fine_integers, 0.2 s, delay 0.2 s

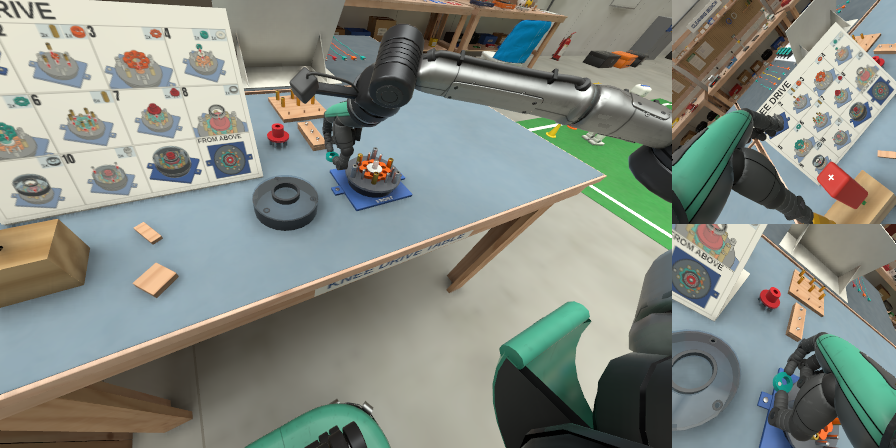R 550 -239 887, 1 1 -100, 99 -12 0, 11, tips 17 29 106, 18 65 108, 6 45 65, -10 41 58, -22 41 52. L 530 256 1114, 17 -6 -98, -92 34 -18, 96, tips 15 12 123, 21 -106 124, 4 -106 125, -13 -107 122, -28 -104 102. Base. Head -26 35. Camera 195 -39 1167, 55 -36 -75, -42 -90 12
55049,-23919,88742,-23453,-20876,-140,1080,1733,2897,10611,1801,6464,10756,618,4490,6481,-969,4133,5766,-2159,4101,5197,53001,25598,111394,-17326,24817,-2207,9600,1511,1202,12308,2107,-10569,12422,398,-10624,12529,-1253,-10686,12156,-2814,-10442,10219,0,0,0,-4563,6108

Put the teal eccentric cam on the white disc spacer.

54910,-32920,88182,-28384,-13622,74,644,1728,3048,10490,1776,6100,10600,619,4498,6482,-976,4147,5758,-2105,4061,5212,53037,25592,111349,-17329,24818,-2195,9600,1505,1198,12309,2112,-10565,12424,395,-10619,12530,-1256,-10691,12154,-2815,-10437,10222,-1,-16,1,-4563,6109
